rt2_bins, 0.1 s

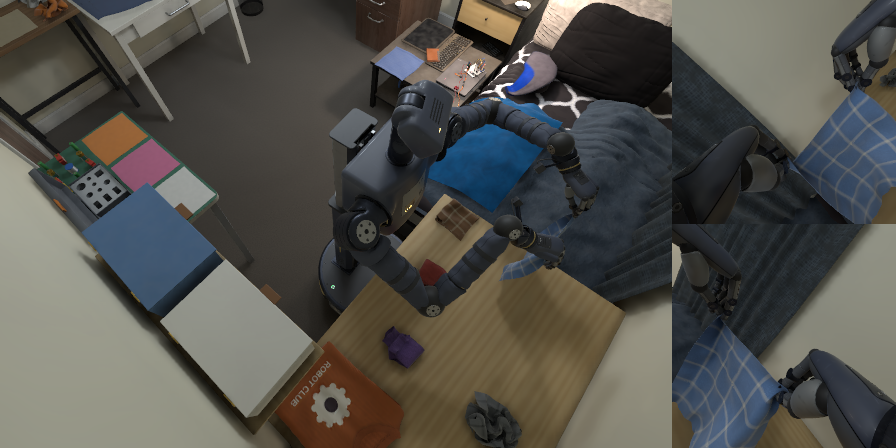R 542 120 272, 34 15 -93, 85 37 37, 0, tips 14 45 123, 22 51 126, 5 51 125, -13 47 122, -28 49 110. L 543 315 274, 35 -14 -93, -86 35 -37, 0, tips 16 -57 119, 21 -62 128, 5 -44 120, -12 -48 122, -27 -49 109. Base. Camera 301 -566 1310, -29 33 -90, 79 62 -3

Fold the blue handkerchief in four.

0 134 129 125 128 128 128 255 128 128 128 128 128 128 128 128 128 128 128 128 128 128 128 133 129 127 128 128 128 255 128 128 128 128 128 128 128 128 128 128 128 128 128 128 128 128 128 128
